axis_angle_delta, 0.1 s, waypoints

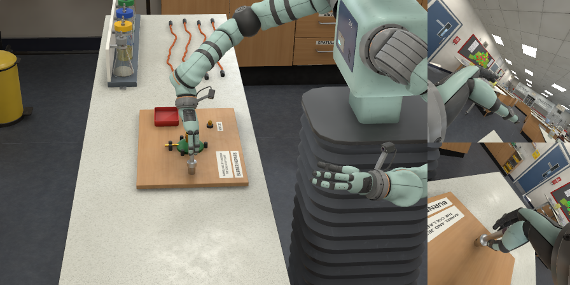R 468 -45 101, 1 2 -100, -4 100 2, 24, tips 13 21 104, 20 58 105, 6 58 105. L 234 485 357, 92 -37 11, -32 -90 -30, 81, tips 13 10 103, 18 -89 104, 3 -89 105. Base. Camera 556 1698 1145, -7 -86 -51, -100 8 1

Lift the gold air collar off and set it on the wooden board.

right position: 0.0 0.0 0.1; rotation: 0.36 0.76 0.54 0.4; gripper: 2.5; thumb: 0.0 0.0 0.0; index: 0.1 0.0 0.0; middle: 0.0 0.0 0.0
left position: 0.0 0.0 0.0; rotation: 1.00 -0.05 0.07 0.1
base: 0.0 0.0 0.0
